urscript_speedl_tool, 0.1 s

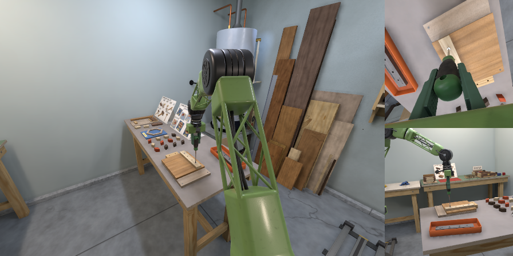R 22 469 872, 0 100 0, -93 0 -38, 32. Base. Camera 670, 0 38 92, 100 0 0

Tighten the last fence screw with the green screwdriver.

speedl(in_tool([0.000, 0.000, 0.000, 0.00, 0.00, 0.00]), a=5)
rq_move(199)
set_base([0.000, 0.000, 0.00])
